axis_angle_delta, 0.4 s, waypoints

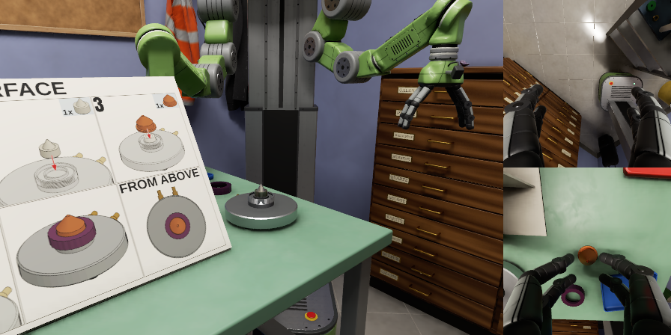R 556 -233 67, 0 0 -100, -64 -77 0, 36, tips 18 -26 147, 18 26 147, -18 26 147, -18 -26 147. L 359 391 145, 0 0 -100, 0 -100 0, 126, tips 18 74 147, 18 -74 147, -18 -74 147, -18 74 147. Base. Camera 1264 26 270, -96 -10 -26, -10 99 -1

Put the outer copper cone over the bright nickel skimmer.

right position: 0.1 0.1 -3.9; gripper: 3.6; index: 0.0 0.1 0.0; middle: 0.0 0.0 0.0; ring: 0.0 0.0 0.0
left position: 0.0 0.0 0.0; rotation: 0.14 -0.99 0.01 0.1
base: 0.0 0.0 0.0
